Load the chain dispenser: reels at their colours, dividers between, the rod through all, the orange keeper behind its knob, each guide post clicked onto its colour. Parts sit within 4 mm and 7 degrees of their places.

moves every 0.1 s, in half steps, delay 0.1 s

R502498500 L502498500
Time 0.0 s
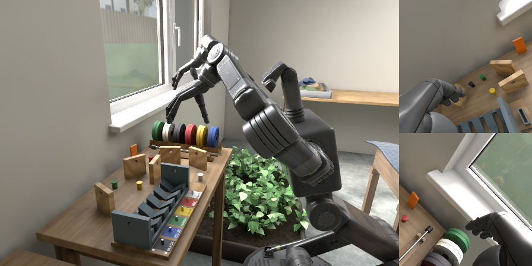C519 R490553562500600500401500510096t515488623i521606624m504606625r487607622l472604602e563549603 L495562460500600500599500490096t515512623i521394624m504394625r487393622l472396602e543548389

R504492499 L504492499
R508478499500500502500e493494497 L506478499500500502500e487502504
R510460498e495480495 L510462498e481496507
R510446498e497466492 L508448499e482484511
R508440499e498456488 L508440499e486474515
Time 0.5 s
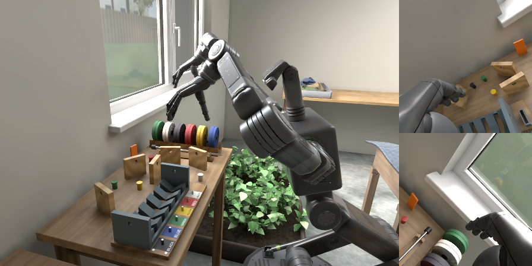C519 R491548562499600500401499510096t515488623i521606624m504606625r487607622l472604602e562545603 L496557460499600500599501490096t515512623i521394624m504394625r487393622l472396602e540546390

R504436499e499452484 L504436499e489468518
R500446500e502454487 L502446500e496468513
R500454500e505456491 L500454500e500468510
R500454500500500502500e507456491 L500454500e500466510
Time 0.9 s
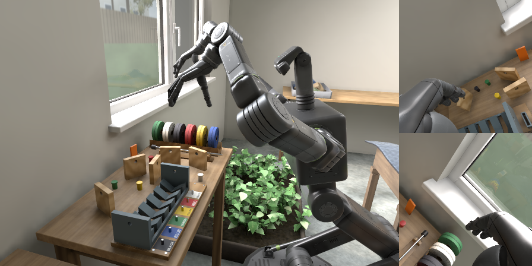C519 R492538562499600500401499510096t515488623i521606624m504606625r487607622l472604602e563538601 L496547459499600500599501490096t515512623i521394624m504394625r487393622l472396602e539541393

R502454498e507456491 L500454500e500468510
R502458500e505460493 L500460500e501470508
R500458500500500500500e505458491 L500458500e501470508
R498460500e503460491 L500462500e499472508
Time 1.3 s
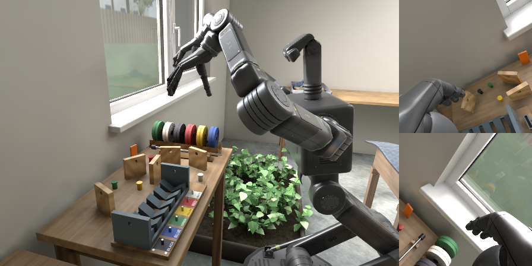C519 R491530562499600500401499510096t515488623i521606624m504606625r487607622l472604602e564529599 L496538459499600500599501490096t515512623i521394624m504394625r487393622l472396602e540535395

R500460498e503458491 L500458500e498472511
R498456498500500500500e502456489 L500456500e496472513
R498458500e502458489 L498458500e495476515
R498468500500500498500e501468494 L498470498e492486514
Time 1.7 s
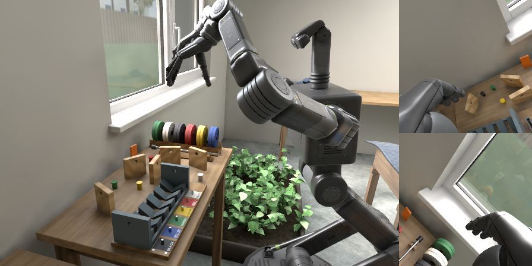C519 R491522562499600500401499510096t515488623i521606624m504606625r487607622l472604602e565521597 L496530460500600500599501490096t515512623i521394624m504394625r487393622l472396602e539529397

R498484500e500478498 L498482500500500498500e490496512
Re498490500 L498494500e492504510
hold
hold
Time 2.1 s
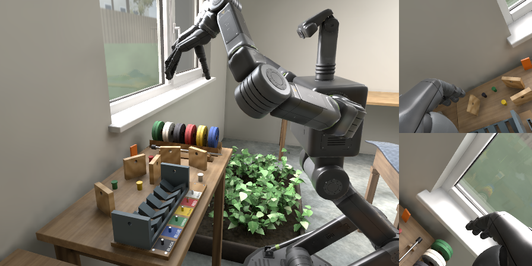C519 R490518562500600500400500510096t515488623i521606624m504606625r487607622l472604602e565517597 L495527460501600500599499490096t515512623i521394624m504394625r487393622l472396602e538528399

hold
R504494499
B500500499
B501501491
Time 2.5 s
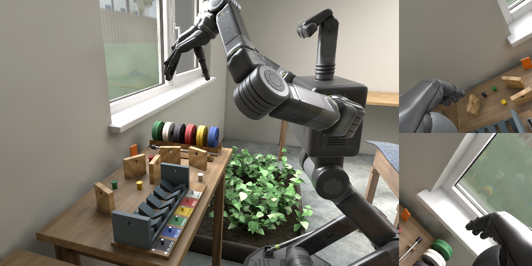C519 R490518562500600500401500510096t515488623i521606624m504606625r487607622l472604602e565517597 L495527460500600500599500490096t515512623i521394624m504394625r487393622l472396602e538528399

B503502476
B506504459
B508506445
B510507436
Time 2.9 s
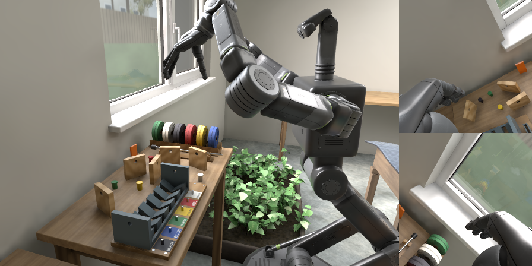C519 R494518569500600500401500516096t515488623i521606624m504606625r487607622l472604602e571516599 L492527467500600500599500484096t515512623i521394624m504394625r487393622l472396602e531528404

B510506432
B510506434
B509506438
B508505448
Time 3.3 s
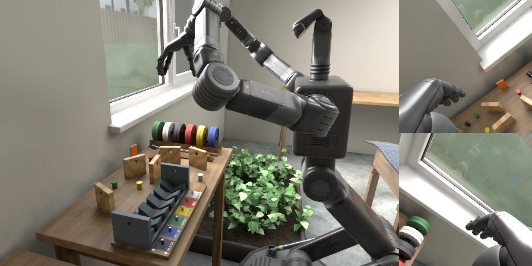C519 R506518590500600500406500535096t515488623i521606624m504606625r487607622l472604602e588516605 L485527490501600500594499465096t515512623i521394624m504394625r487393622l472396602e511528421

B505503462
B503502480
hold
hold
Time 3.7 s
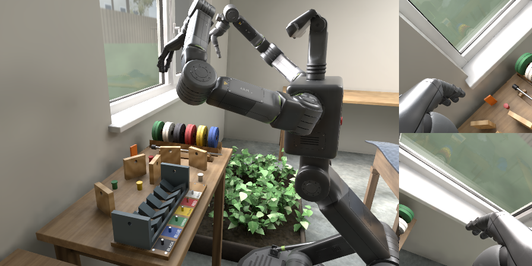C519 R517518602500600500411500546096t515488623i521606624m504606625r487607622l472604602e600516607 L484527506500600500589499454096t515512623i521394624m504394625r487393622l472396602e501528433

hold
hold
hold
E502501
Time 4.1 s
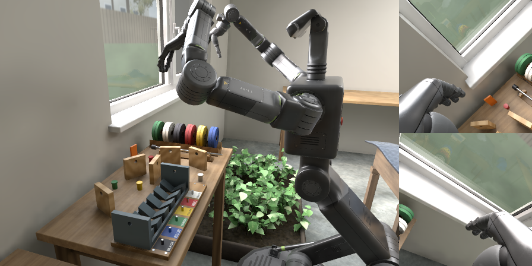C519 R517518602500600500411500546096t515488623i521606624m504606625r487607622l472604602e600516607 L484527505500600500589500454096t515512623i521394624m504394625r487393622l472396602e501528433

E519511
E548527
E579544
E597554
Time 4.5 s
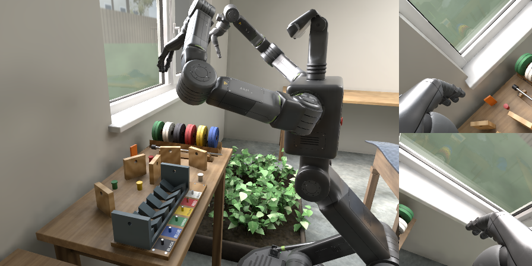C519 R517518602500600500411500546096t515488623i521606624m504606625r487607622l472604602e599516607 L483527505500600500589500454096t515512623i521394624m504394625r487393622l472396602e501528433

E594553
E569539
hold
hold
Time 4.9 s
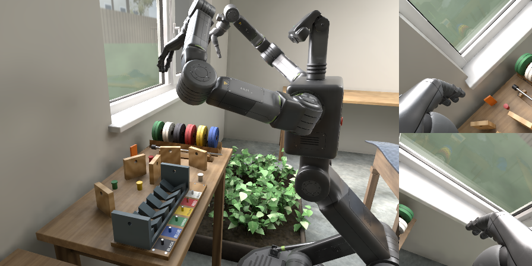C519 R517518602500600500411500546096t515488623i521606624m504606625r487607622l472604602e599516607 L484527505500600500589500454096t515512623i521394624m504394625r487393622l472396602e501528433

hold
hold
hold
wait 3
Li501500500r500511501l500502501
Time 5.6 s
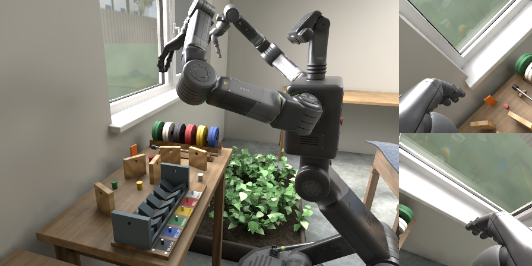C519 R517518602500600500411500546096t515488623i521606624m504606625r487607622l472604602e599516607 L484527505500600500589500454096t515512623i521394624m504394625r487393622l472396602e501528433

Li502500500m501500500r500542494l502524507
Li502500500m502500500r502563467l506554496
Lr503549448l507560468
Ll505537455
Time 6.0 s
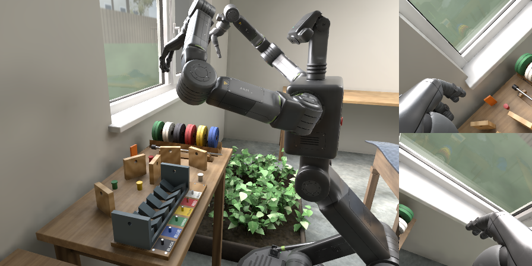C519 R517518602500600500411500546096t515488623i521606624m504606625r487607622l472604602e599516607 L484527505500600500589500454096t515512623i523395624m505394625r488439612l474425609e501528433

Ll501510466
hold
Li500502501r500499495l500499494
R514504503500502500500 L502506508t500494501i500509501m500506500
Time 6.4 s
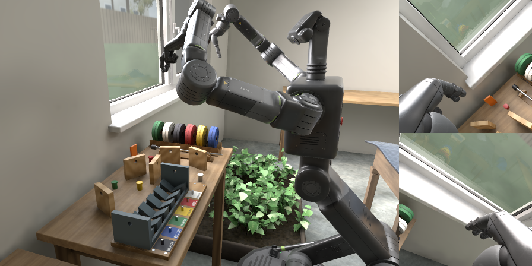C519 R517518602500600500411500546096t515488623i521606624m504606625r487607622l472604602e599516607 L484527505500600500589500454096t515512623i523394624m506394625r490460570l478462563e501528433

R534514508500506500500 L501522524498498502500t500489501i500514501m500512500e502492504
R559528519500510500500 L500542546496496502500t500488501i501512500m500512500e504484508
R581540528500512500500 L501556564496496502500t500487500i501510500m500512500e507476516
R596548536500514500500 L501568576496496502500t500488500i500511500m500512500e504484534
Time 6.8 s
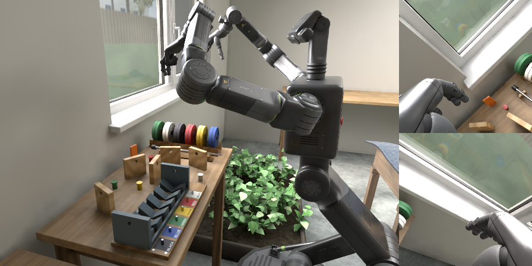C519 R524522604500600500413500550096t515488623i521606624m504606625r487607622l472604602e608521612 L483532511500600498589500455078t515500624i524410626m506406625r490459566l479461560e502525435

R602550535500516500500 L500574580496494504500t500487500i500511500m500512500e498500550
R602550533500516500500 L498576580496494504500t500488500i500511500m500512500
R600550533500516500500 L498576580496494504500t500489500m500512500
R602552533500516498500 L498578580496494504500t500492500i500506500m500505500
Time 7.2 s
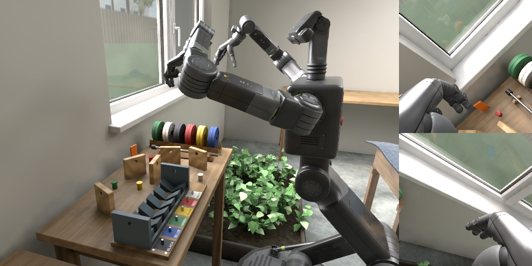C519 R541531611499600500418499558096t515488623i521606624m504606625r487607622l472604602e622527617 L483545525498600495591500458051t515486624i524422626m506420625r490459566l479461560e501526442

R600550533498516498500 L498576580496494504500t500498500i500504500m500505500
R600550531498516498500 L498576578496494504500t500498500
R602552531500518498500 L498576580496494504500t501492499i499506499m500506499r500500499l500499499
R602550531500518500500 L498574580496494504500t500498500i500501500m501500500r500501500l500499500
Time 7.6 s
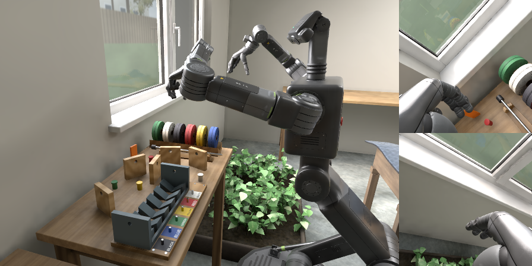C519 R560541618500600500425500566096t515488623i521606624m504606625r487607622l472604602e641537620 L482560541496600492592501462037t515480624i524428626m506428625r490459566l479461560e501531458

R600550533500516500500 L498576580496494504500i500499500e524526585
R598548532500516500500 L498576578496494504500
R595548530500516498500 L498574578496496504500
R581540524500514498500 L497574576496496504500r500499500
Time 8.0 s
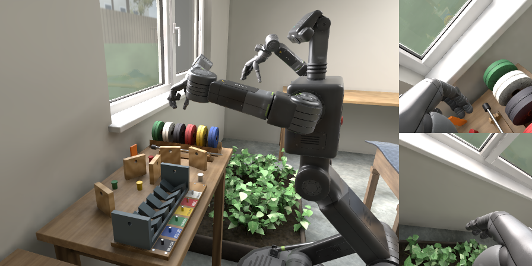C519 R579552625499600500433500574096t515488623i521606624m504606625r487607622l472604602e661546616 L481575557494599488594502466034t515477624i524429625m507428625r490460566l478460560e506537474

R563532519500510498500 L495570574496494504500
R539518510e535522480 L497560562
Re516514491 L498546548498496504500
R504498498 L497528528
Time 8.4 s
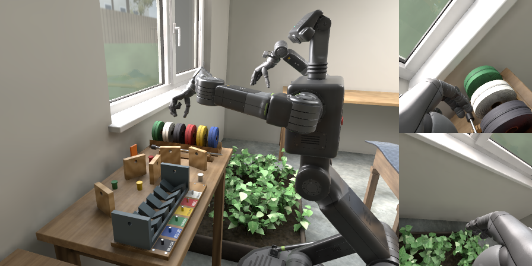C519 R593559629500600500439500579096t515488623i521606624m504606625r487607622l472604602e674553610 L481590572493599485595502469034t515478624i524429625m507428625r490460566l478460560e516546493

hold
hold
hold
hold
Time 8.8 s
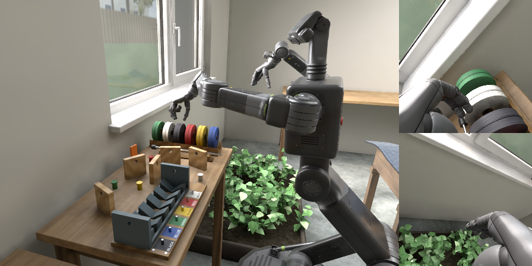C519 R593559629500600500439500579096t515488623i521606624m504606625r487607622l472604602e673553610 L480593575491598484595503469034t515478624i524429625m507428625r490459566l478460560e518547495

L502498498
hold
R500496496
R500494496 L502496496
hold
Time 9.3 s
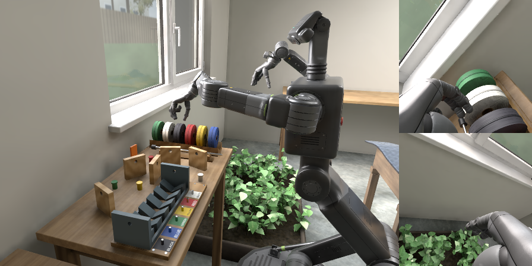C519 R593559629500600500439501579096t515488623i521606624m504606625r487607622l472604602e673553610 L480593575491598484595504469034t515478624i524429625m507428625r490459566l478460560e518547495

hold
hold
L502516496
L502534496
L500544496
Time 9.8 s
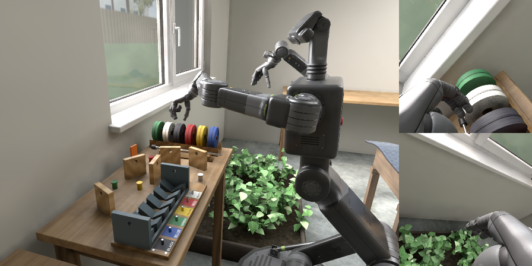C519 R593558629500600500439500579096t515488623i521606624m504606625r487607622l472604602e673553610 L480594575491598484595504469034t515478624i524429625m507428625r490459566l478460560e518547495

L500538498
L500522498
hold
hold
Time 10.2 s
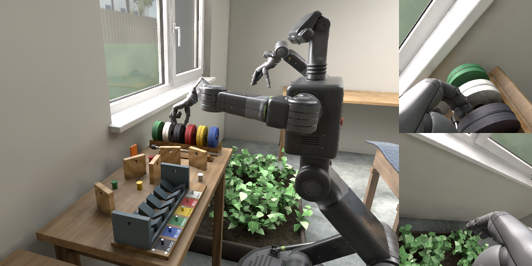C519 R593558629500600500439500579096t515488623i521606624m504606625r487607622l472604602e673553610 L480601575491598484595503469034t515478624i524429625m507428625r490459566l478460560e517552495

hold
hold
L500498496
hold
L500496496
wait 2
Lt500495500i500505500m500505500
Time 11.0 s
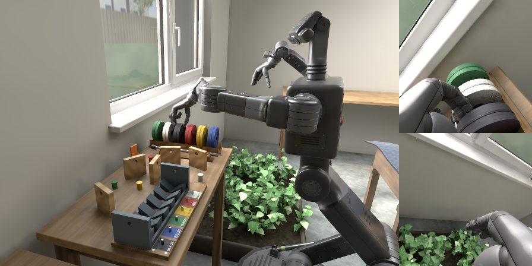C519 R593558629500600500439500579096t515488623i521606624m504606625r487607622l472604602e673553610 L480601575491598484595503469034t515478624i524429625m507428625r490459566l478460560e517552495

hold
Lt500495500i500505500m500505500
Lt500499500i500501500m500501500
Lt500495499i500503499m499502499r500500499l501500499
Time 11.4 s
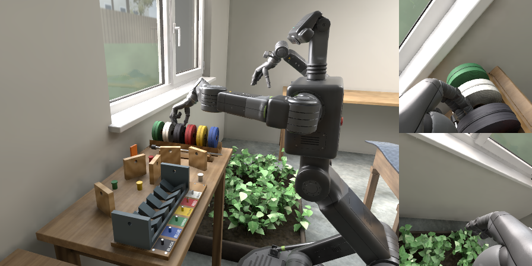C519 R593558629500600500439500579096t515488623i521606624m504606625r487607622l472604602e673553610 L480601575491598484595503469028t515475625i524432626m507432626r490459566l478460560e517552495

Lt501489497i499505498m499504498r500500497l500500498
Lt501486496i499507498m499506497l501500497
Lm500506498r500500497
Lr500500497l501500498
Lr500500497l500500498
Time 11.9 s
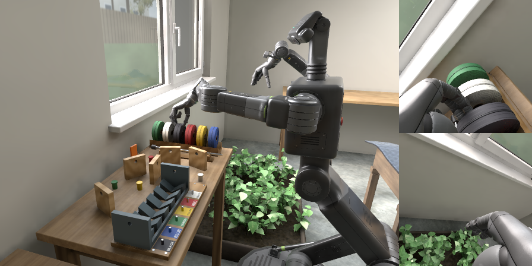C519 R593558629500600500439500579096t515488623i521606624m504606625r487607622l472604602e673553610 L480601575491598484595503469026t515473624i524433625m506433625r490460563l479460557e517552495

Lr500500497l500500498
hold
Lr500499497l500499498
L500494496
L502474496
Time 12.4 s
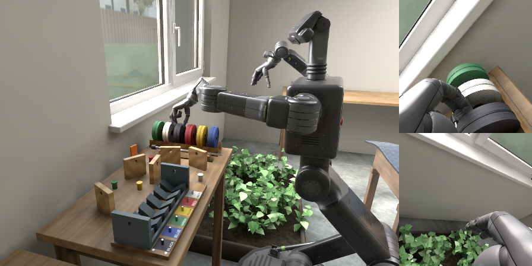C519 R593558629500600500439500579096t515488623i521606624m504606625r487607622l472604602e673553610 L480601575491598484595503469026t515473624i524433625m506433625r491459558l479459553e517552495

L502446496r499499498l500499498
L500414492500502500500
L499396480500504500500
L496394452500512500500t500488497r500498499
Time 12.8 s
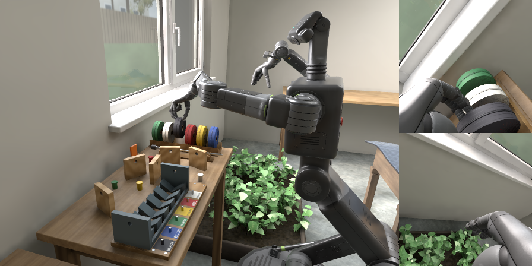C519 R593558629500600500439500579096t515488623i521606624m504606625r487607622l472604602e673553610 L480590574491598484595503469026t515473624i524433625m506433625r490458556l478458551e517548494

L493410424500518500500e448448414
L489440396500526500500
L489468380500530500500
L488490374500532498500
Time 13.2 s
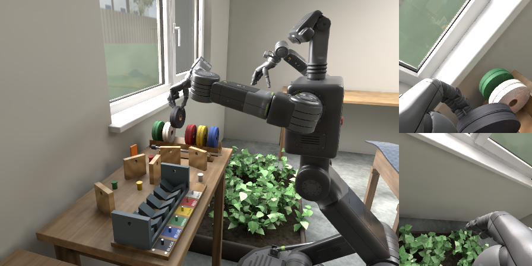C519 R593558629500600500439501579096t515488623i521606624m504606625r487607622l472604602e673553610 L478575557488598486589504454026t515473624i524433625m506433625r490457556l478458551e505538472

R502498498 L488496372500532498500
L488500374500532498500e469514353
L488500374500532498500e483514353
L488498374498532498500e497510354
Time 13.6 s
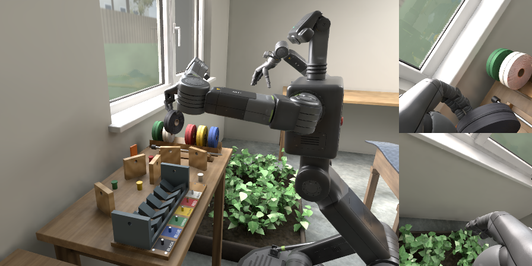C519 R593559629500600500439501579096t515488623i521606624m504606625r487607622l472604602e673553610 L476575533486598489577504436026t515473624i524433625m506433625r490457556l478458551e498541444

L488496372498532500500
L488498374500532500500
L486498372500532500500
L486498374500532498500
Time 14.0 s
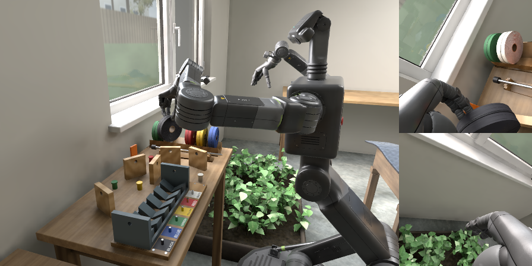C519 R593558629500600500439500579096t515488623i521606624m504606625r487607622l472604602e674553610 L473574509483598492561504421026t515473624i524433625m506433625r490457556l478458551e501545416

L486498374500532498500
L486496376500532498500
L486498374498532500500
L486498374498532500500
